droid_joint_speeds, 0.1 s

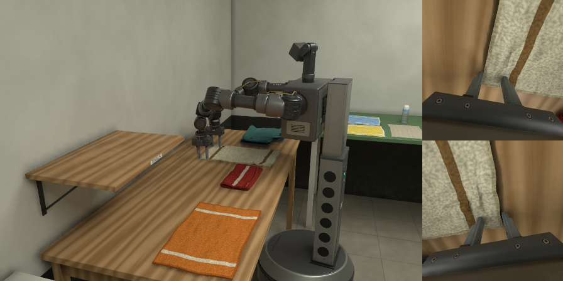R joints 93 -7 -130 48 -61 31 -126, 628 -70 14, -6 -1 -100, 99 14 -6, 41. L joints 96 10 -125 70 -60 20 71, 601 157 16, -5 -1 -100, -99 -14 6, 40. Torso joints 694. Base. Camera -377 1922 765, 44 -84 -31, -89 -46 -2

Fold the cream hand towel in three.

[-0.01, 0.02, 0.02, 0.03, 0.00, -0.03, 0.01, 0.72, 0.00, 0.00, 0.01, 0.02, 0.00, -0.02, 0.02, 0.73, -0.002, 0.000, 0.000, 0.00]
